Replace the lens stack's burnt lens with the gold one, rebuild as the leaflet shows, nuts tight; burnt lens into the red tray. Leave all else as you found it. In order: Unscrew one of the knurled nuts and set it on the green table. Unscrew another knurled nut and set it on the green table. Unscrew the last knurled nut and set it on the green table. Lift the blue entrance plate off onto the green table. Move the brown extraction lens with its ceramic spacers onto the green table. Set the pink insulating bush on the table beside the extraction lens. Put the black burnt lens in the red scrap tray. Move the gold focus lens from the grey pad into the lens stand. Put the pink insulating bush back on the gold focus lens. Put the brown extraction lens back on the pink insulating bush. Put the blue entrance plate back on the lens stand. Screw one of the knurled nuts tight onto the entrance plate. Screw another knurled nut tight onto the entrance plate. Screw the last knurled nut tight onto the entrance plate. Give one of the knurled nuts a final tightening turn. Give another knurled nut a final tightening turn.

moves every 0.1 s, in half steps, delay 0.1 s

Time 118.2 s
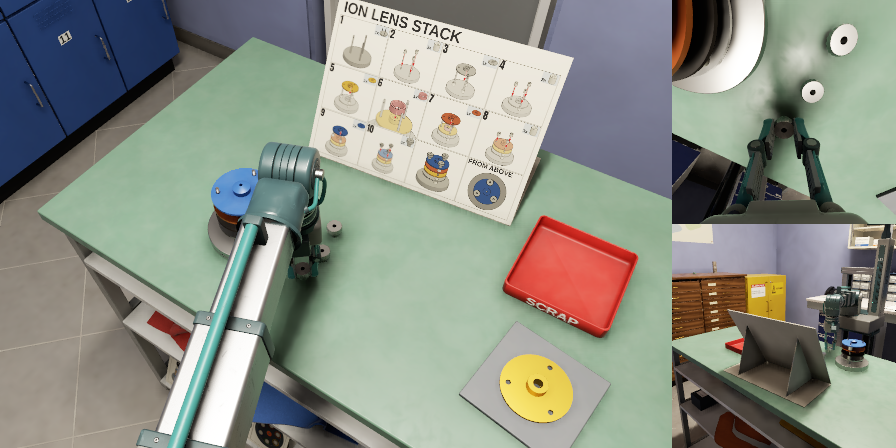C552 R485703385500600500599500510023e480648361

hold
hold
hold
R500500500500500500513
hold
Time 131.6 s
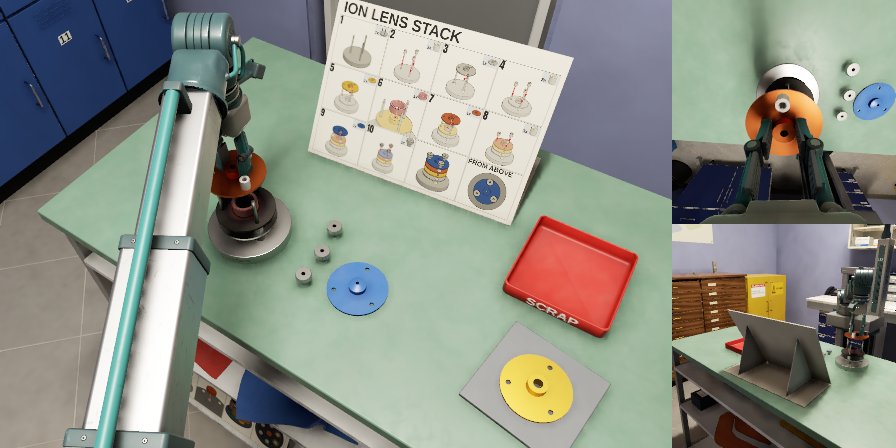C552 R458670416500600500590500457029e456619391

R405466563
R402500563
R409532559
R422570549
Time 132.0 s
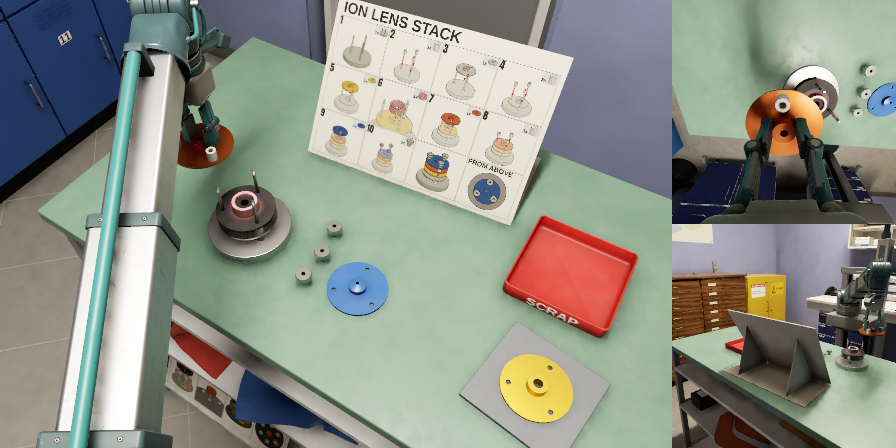C552 R444664425500600500590500457029e444614401

R436596541
R455614528
R467622521
R479626513
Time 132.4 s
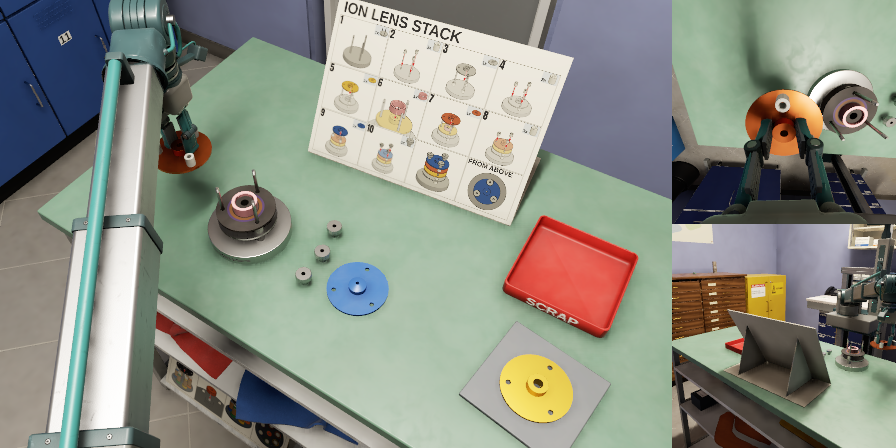C552 R432677432500600500590500457029e434625408

R487626507
R493614504
R497598503
R500572500
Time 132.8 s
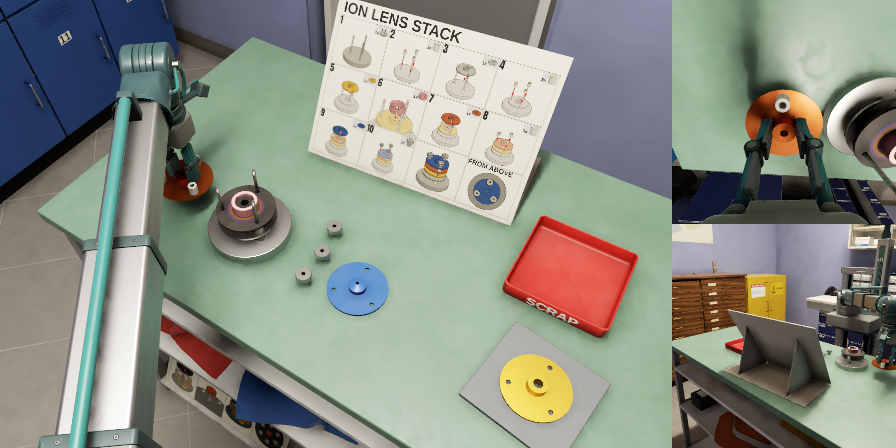C552 R430698434500600500590500457029e432643409

R500550497
R501526499
hold
R500502500
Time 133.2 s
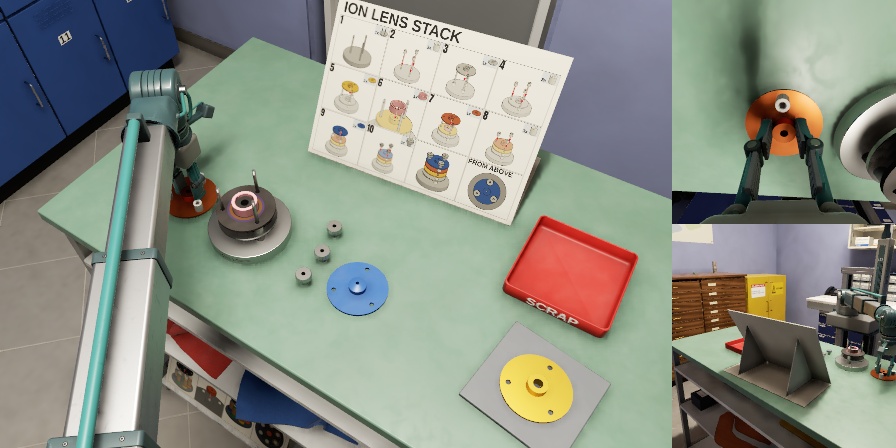C552 R429708434500600500590500457029e432652409

hold
hold
R500502500500500500510
R500502500500500500507
hold
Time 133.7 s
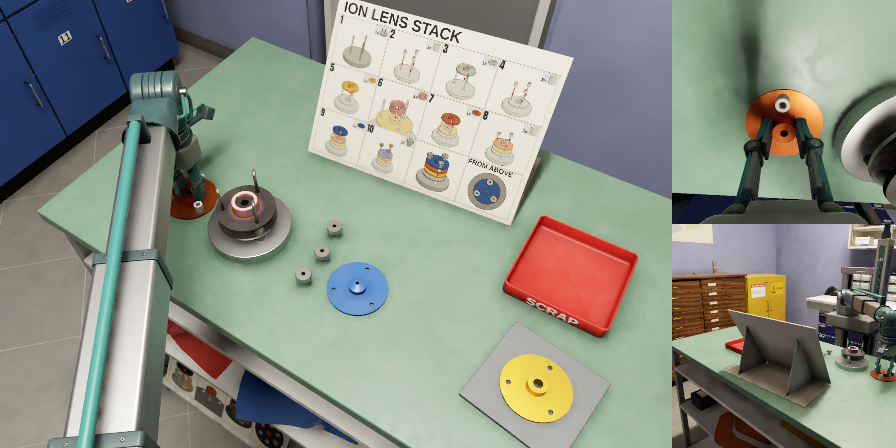C552 R429708434500600500590500457033e432653409

R500500500
hold
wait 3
R500482500
R500462500
